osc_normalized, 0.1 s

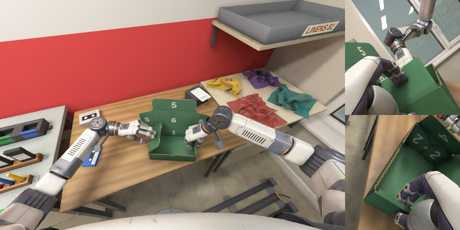R 423 -124 790, -2 -13 -99, 12 98 -14, 4, tips 15 36 124, 25 55 125, 6 55 124, -10 43 56, -22 41 51. L 445 91 836, -9 -72 -68, 6 68 -73, 57, tips 15 -10 124, 24 -82 125, 6 -82 125, -10 -40 66, -22 -39 60. Base. Camera 126 -3 1380, 65 -3 -76, -5 -100 0

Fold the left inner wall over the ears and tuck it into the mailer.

[0.000, 0.000, 0.000, 0.000, 0.000, 0.000, 1.00, 0.000, 0.000, 0.000, 0.000, 0.000, 0.000, 0.000, 0.000, 0.000, 0.000, 0.000, 0.000, 0.000, 0.000, 0.000, 0.000, -0.026, -0.033, 0.097, -0.005, 0.001, -0.22, 0.000, 0.000, 0.000, 0.000, 0.000, 0.000, 0.000, 0.000, 0.000, 0.000, 0.000, 0.000, 0.000, 0.000, 0.000, 0.000, 0.000, 0.000]
